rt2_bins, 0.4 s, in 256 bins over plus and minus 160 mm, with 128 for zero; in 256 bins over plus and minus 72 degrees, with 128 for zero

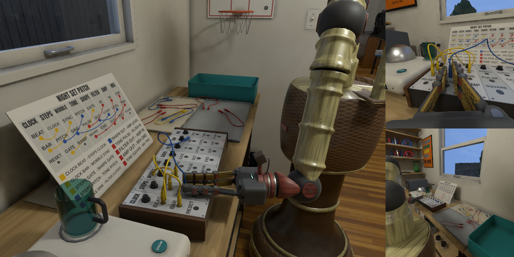R 653 489 922, 99 -10 0, -10 -99 3, 15. Base. Camera 687 1012 1318, -7 -90 -42, -100 8 0

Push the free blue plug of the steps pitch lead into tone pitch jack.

0 119 128 129 128 128 128 222 128 128 128
